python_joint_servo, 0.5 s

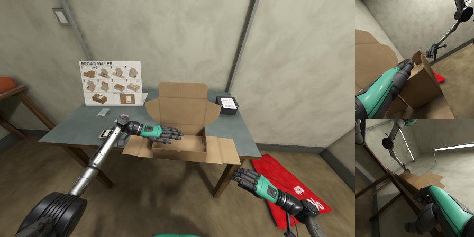R joints -11 21 17 82 122 -80 -124, 371 -254 732, 54 63 -55, 11 60 80, 60, tips 15 9 124, 21 84 125, 4 85 125, -13 85 122, -28 87 109. L joints 33 19 -15 76 88 -86 -74, 496 87 808, -8 -46 -88, -7 89 -46, 28, tips 51 -105 74, 26 -144 97, 4 -153 101, -18 -145 97, -39 -121 88. Torso joints 239. Base. Camera 144 3 1299, 75 4 -66, 4 -100 -1
right.servo_j([-0.200, 0.369, 0.290, 1.439, 2.129, -1.403, -2.169])
right.gripper.move(0.060)
right.move_thumb(0.015, 0.009, 0.124)
right.move_index(0.021, 0.084, 0.125)
right.move_middle(0.004, 0.085, 0.125)
right.move_ring(-0.013, 0.085, 0.122)
right.move_little(-0.028, 0.087, 0.109)
left.servo_j([0.575, 0.339, -0.264, 1.323, 1.529, -1.499, -1.294])
left.gripper.move(0.028)
left.move_thumb(0.051, -0.105, 0.074)
left.move_index(0.026, -0.144, 0.097)
left.move_middle(0.004, -0.153, 0.101)
left.move_ring(-0.018, -0.145, 0.097)
left.move_little(-0.039, -0.121, 0.088)
torso.move(0.239)
base.move(0.000, 0.000, 0.000)

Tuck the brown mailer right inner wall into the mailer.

right.servo_j([-0.036, 0.384, 0.238, 1.300, 2.092, -1.396, -2.155])
right.move_thumb(0.016, 0.009, 0.124)
right.move_ring(-0.013, 0.086, 0.122)
left.servo_j([0.570, 0.330, -0.260, 1.291, 1.536, -1.495, -1.326])
left.gripper.move(0.027)
left.move_thumb(0.049, -0.106, 0.074)
left.move_ring(-0.018, -0.144, 0.098)
left.move_little(-0.040, -0.123, 0.085)
